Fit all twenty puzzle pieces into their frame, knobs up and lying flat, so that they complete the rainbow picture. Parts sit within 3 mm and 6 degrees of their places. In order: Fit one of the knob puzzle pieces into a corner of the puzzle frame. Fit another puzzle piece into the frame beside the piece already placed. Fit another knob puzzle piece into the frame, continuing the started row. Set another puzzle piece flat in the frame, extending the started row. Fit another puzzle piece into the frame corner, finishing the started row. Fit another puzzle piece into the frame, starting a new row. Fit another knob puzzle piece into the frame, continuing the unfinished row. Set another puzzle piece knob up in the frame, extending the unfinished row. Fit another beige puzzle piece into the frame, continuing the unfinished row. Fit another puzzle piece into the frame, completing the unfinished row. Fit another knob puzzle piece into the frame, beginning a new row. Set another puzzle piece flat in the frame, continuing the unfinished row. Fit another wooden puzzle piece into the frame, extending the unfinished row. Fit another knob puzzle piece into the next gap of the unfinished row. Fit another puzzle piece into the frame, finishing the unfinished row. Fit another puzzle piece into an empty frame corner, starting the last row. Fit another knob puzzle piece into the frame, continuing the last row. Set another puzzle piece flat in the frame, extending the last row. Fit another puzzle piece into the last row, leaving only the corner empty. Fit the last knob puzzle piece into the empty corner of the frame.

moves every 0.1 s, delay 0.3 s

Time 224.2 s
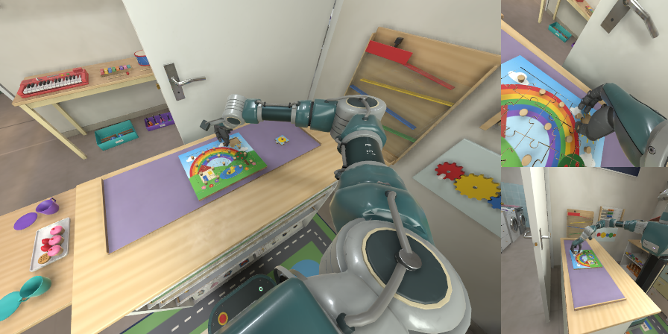C552 R476619380500600500444500583023t515526624i524564626m507564626r490541565l478540558e568560330

R547500507
R549500507
R550500506500501500500
R550501507
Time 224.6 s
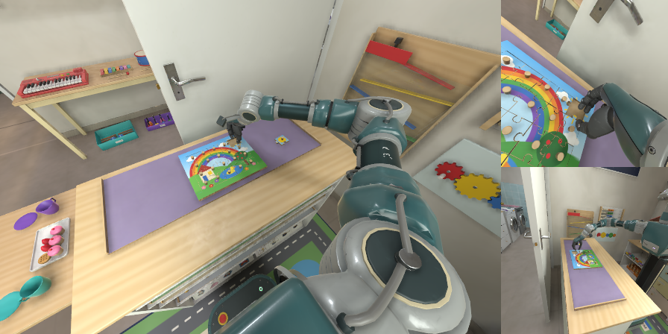C552 R491617383500600500445500584020t515529624i524564626m507564626r490540566l479539559e577558326

R550500507500501500500
R550500507
R550500507500501500500
R546500507
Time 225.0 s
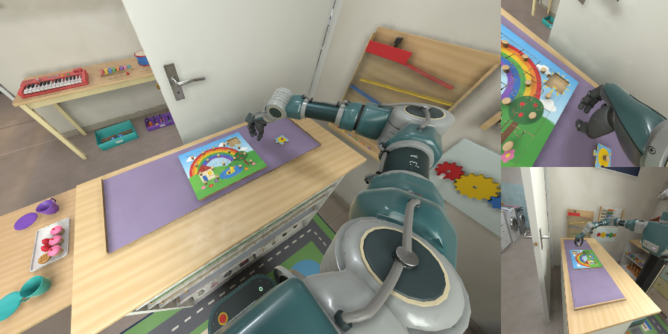C552 R514617387500600500446500584020t515529624i524564626m507564626r490540566l478539560e591557317

R538500505
R526502503
R515505501
R507505501500501500500
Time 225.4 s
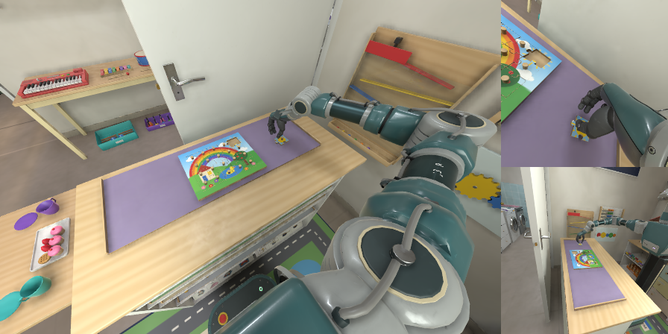C552 R534617390500600500447500585020t515529624i524564626m507564626r490540566l478539560e600556309

R502503500
hold
hold
hold
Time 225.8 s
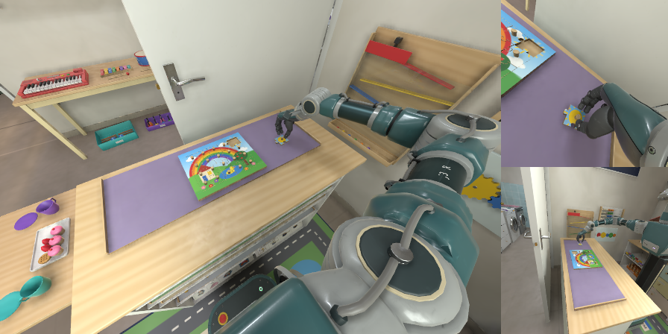C552 R541619392500600500448500585020t515529624i524564626m507564626r490540566l478539560e603555306

hold
R500503498
R500507498
R501510498
R500511499t500503500i500496500m500497500
R500510499t500505500i500493500m500494500
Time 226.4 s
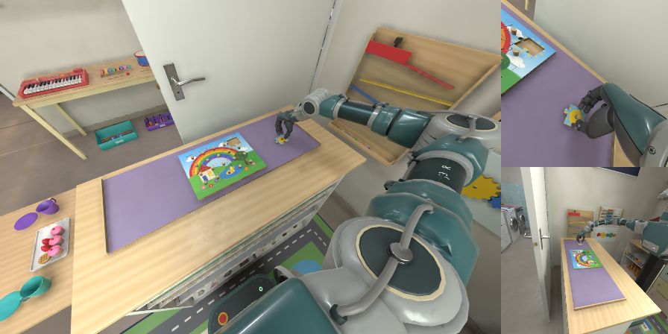C552 R541620391500600500448500585020t515529624i524564626m507564626r490540566l478539560e603555306

R499506499
R500503498t500505500i500493500m500494500
R500501498t500504500i500493500m500494500
Rt500504500i500493499m500494499
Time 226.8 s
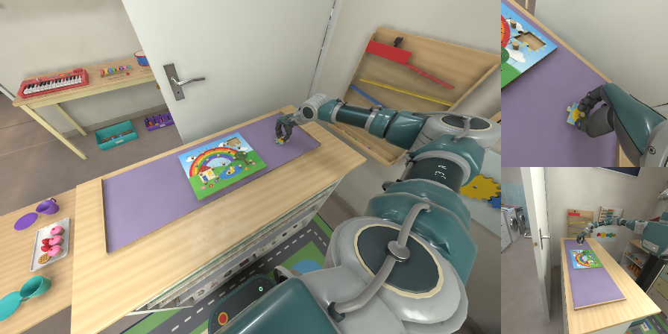C552 R541624391500600500448500585012t515532624i524560626m507560626r490540566l478539560e602556306

Rt500502499i499497499m499498499
Rt500505498m499498498r500500498l501501498
Rr500500497
R499499499t501507498i499497499m500497499l501500497
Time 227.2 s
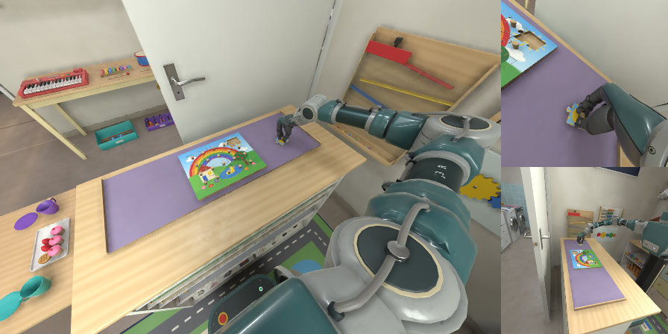C552 R541624391500600500448500585004t515535625i525553626m507555626r490540566l478539560e602556307

R499492499t501506499r500500497l500500498
R498485499
R493482498
R485483497r500501498l500501499
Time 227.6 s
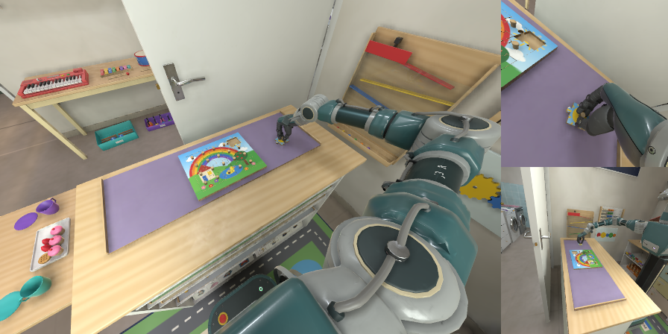C552 R541623391500600500448500585004t515536624i524553626m506556626r490540563l479539557e602556306

R473489496e492498510
R462494496500501500500e486499516
R454498495e481500520
R450500494500502500500
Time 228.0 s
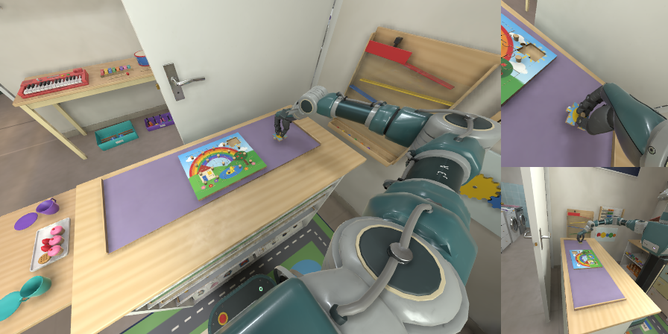C552 R536617391500600500448500585004t515536625i524553626m506556626r490541561l479540556e602555307

R448500494
R447500494501501499500
R448500494501501499500
R450500494500502500500
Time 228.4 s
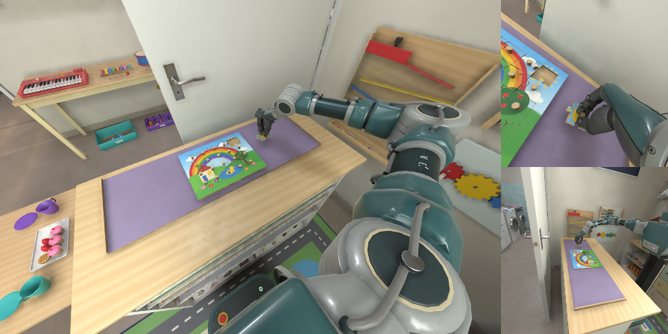C552 R516616389500600500450500586004t515536625i524553626m506556626r490541560l478540555e594555315

R458500495
R466501495
R478504496
R488507497
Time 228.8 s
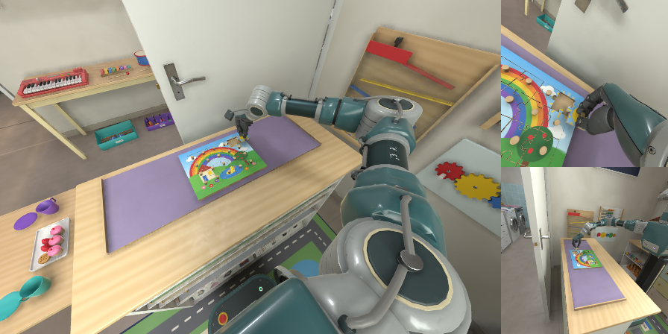C552 R492616387500600500452500587004t515536625i524553626m506556626r490541560l478540555e578558326

R495509498
R498509499
R500506499501501500500
hold
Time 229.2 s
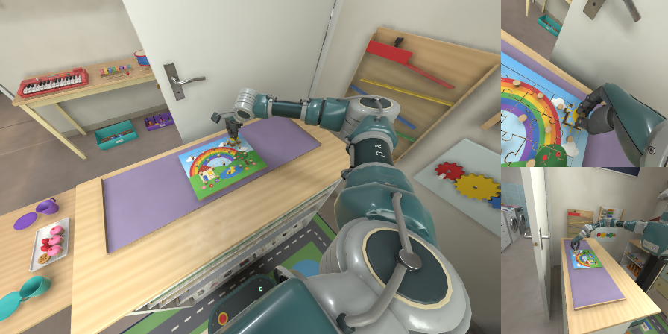C552 R486618386500600500451500587004t515536625i524553626m506556626r490541560l478540555e573559328

R500500498500500500500
Rt499505498
hold
R500500499
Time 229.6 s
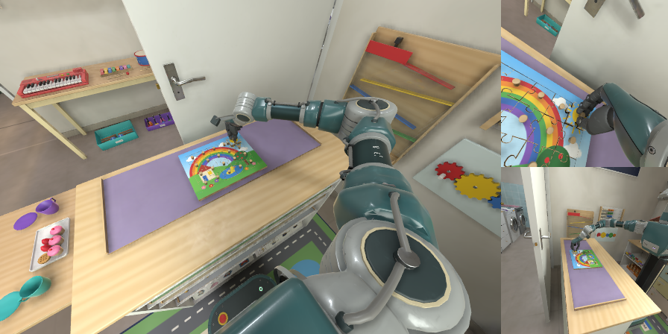C552 R486620386500600501452500588004t515536625i524553626m506556626r490541560l478540555e572560328

hold
hold
hold
R500501499501500500500
